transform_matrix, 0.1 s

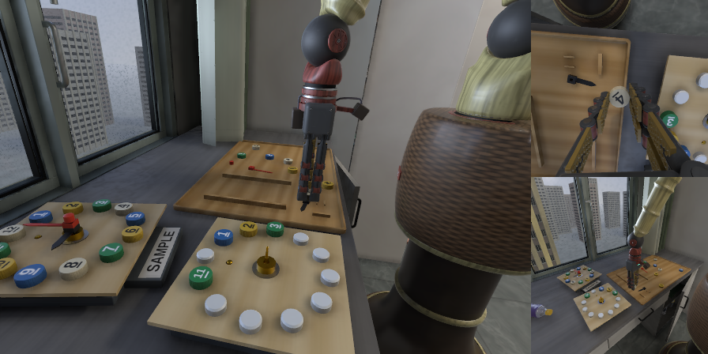R 403 322 97, 0 -1 -100, -34 94 -1, 31. Base. Camera 300 835 334, 34 -86 -39, -92 -38 5
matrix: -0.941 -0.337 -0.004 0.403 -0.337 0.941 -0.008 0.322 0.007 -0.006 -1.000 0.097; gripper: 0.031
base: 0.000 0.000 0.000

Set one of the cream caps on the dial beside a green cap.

matrix: -0.997 -0.082 0.000 0.396 -0.082 0.997 -0.003 0.353 0.001 -0.003 -1.000 0.101; gripper: 0.028
